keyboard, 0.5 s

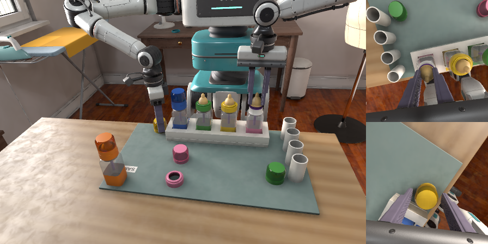R -126 522 779, 0 100 0, -20 0 98, 67. L 204 397 691, 0 100 0, -96 0 26, 26. Base. Camera 558, -4 56 83, 100 7 0

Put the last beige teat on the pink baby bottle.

L> x3
